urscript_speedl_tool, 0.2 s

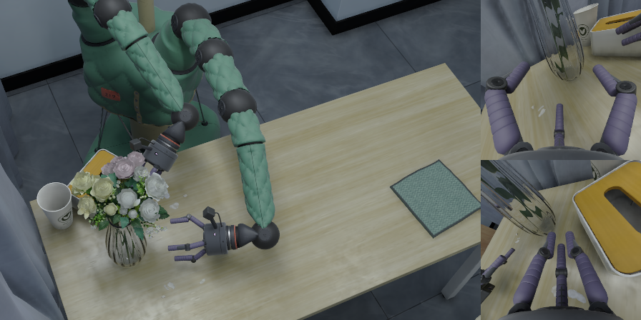R -185 1589 912, -50 46 -73, -84 -7 53, 20. L -85 1591 769, -99 14 -6, -8 -16 98, 102. Camera 1681, 5 84 54, 100 -6 0

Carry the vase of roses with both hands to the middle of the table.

speedl(in_tool([0.074, 0.028, 0.182, 0.00, -0.09, 0.01]), a=5) # right
rq_move(206) # right
speedl(in_tool([-0.004, -0.003, 0.120, -0.04, -0.02, 0.04]), a=5) # left
rq_move(0) # left
